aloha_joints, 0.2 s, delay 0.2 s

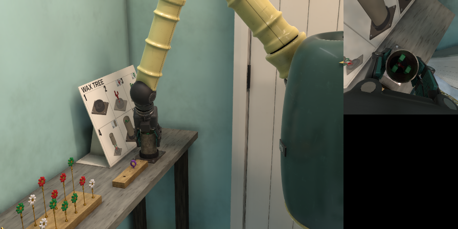R joints 145 7 -8 125 114 32 142, 585 -421 69, -1 -47 -88, -100 1 0, 59. Torso joints 546. Camera 460 1006 608, 2 -95 -30, -100 -2 -2
[2.529, 0.120, -0.132, 2.186, 1.989, 0.554, 2.474, 0.52, 0.546]

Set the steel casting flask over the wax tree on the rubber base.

[2.520, 0.119, -0.134, 2.185, 1.982, 0.542, 2.483, 0.69, 0.545]
